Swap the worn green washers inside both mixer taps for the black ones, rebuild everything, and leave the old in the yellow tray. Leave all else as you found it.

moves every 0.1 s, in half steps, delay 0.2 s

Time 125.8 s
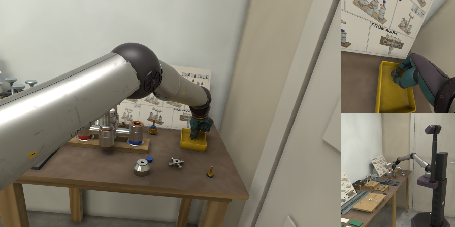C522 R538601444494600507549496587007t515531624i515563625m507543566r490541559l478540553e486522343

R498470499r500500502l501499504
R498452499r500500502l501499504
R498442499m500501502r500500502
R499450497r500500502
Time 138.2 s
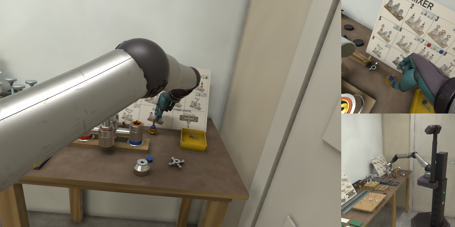C522 R497584447469595500487496599025t515519624i515575626m507544574r490540566l478539560e490520338

R489548496t500504500i500496500l501500500
R489550496t500504499i500496499
R492546497t500499500i500501500
R494538498t500503500i500496500
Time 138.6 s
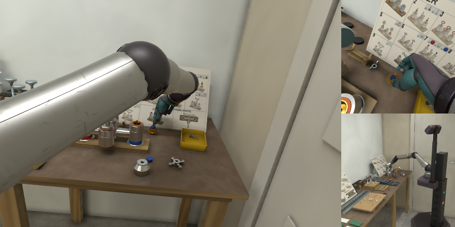C522 R496591446469595500487496599018t515524624i515570625m507544574r490540566l479539560e491522339

R498528499t500498501i500502501
R499518497t500503500i500497500l500500499
Rt500499500i500501500l499500500
R499502497
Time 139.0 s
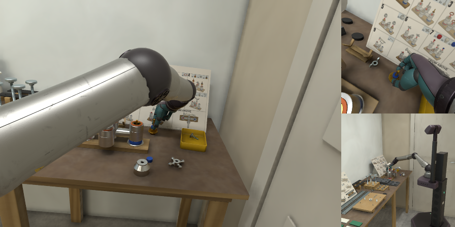C522 R495596447469595500487496599018t515524624i515570626m507544574r490540566l479539559e491524339

hold
Rl501500500
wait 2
Rt500505500i500495500
hold
Ri500495500
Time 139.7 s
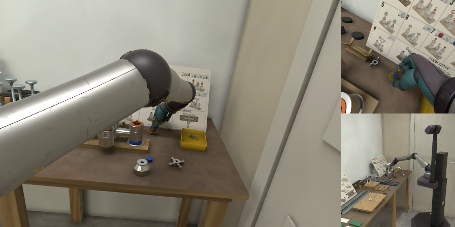C522 R495597446469595500487496599018t515524624i515570625m507544574r490540566l479539559e491524339

Rt500504500i500495500
Rt500504500i500495500
Rt500499500i501495500
Rt499500500i500498500
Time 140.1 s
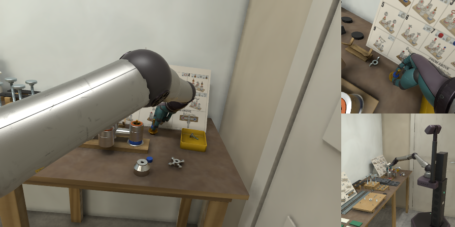C522 R495596446469595500487496599009t515529624i515563626m507544574r490540566l479539559e491524339

Rt500507498i501493498
Rt501515496i502488495m500500497r500500497l500500497
Rt502518495i503484494
R499484497t502517495m500500497r500500497l501500497
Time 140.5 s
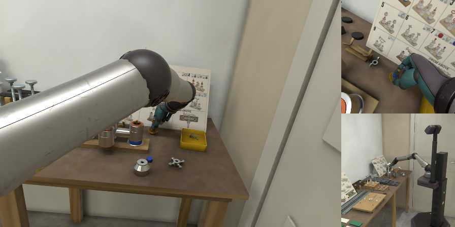C522 R495596447469595500487496599007t515530624i516561626m507544574r490540566l479539559e491524339

R498458495t502517495m500500497r500500497l501501498
R491428482500504500500m500500497l501501498
R484404462500508500500i502484494m500500497r500500497l500500498
R473392439500514500500m500500497r500500497l500500498
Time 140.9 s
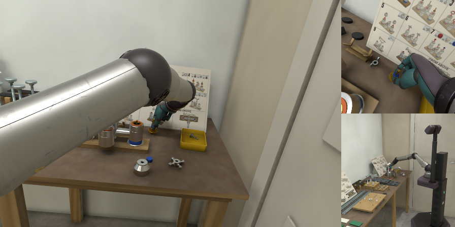C522 R495594446469595500487496599006t515531624i517560625m507544569r490540561l479540556e491521338

R464392417500516500500
R454400401500518500500m500500497r500501498l500501498
R450414391500520500500
R448434388500520500500
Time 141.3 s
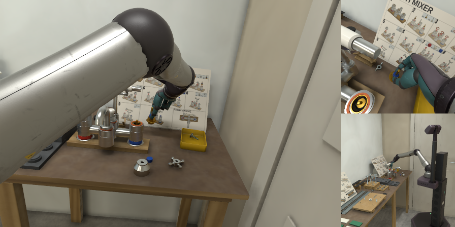C522 R491578438469595502494496600006t515531624i516560625m507544566r490540558l479540553e489501325

R450456395498516499500m500501498r499501499l500501499
R462478416497512501500
R476490447
Rt503517495r500501499
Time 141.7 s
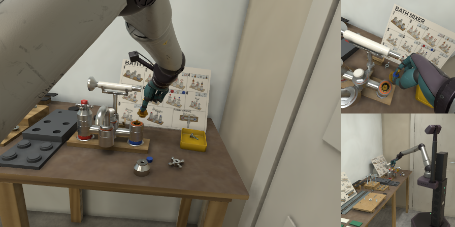C522 R483568421470595505504496600006t515531624i516560625m507545563r490541557l478541552e482485310

hold
hold
hold
hold
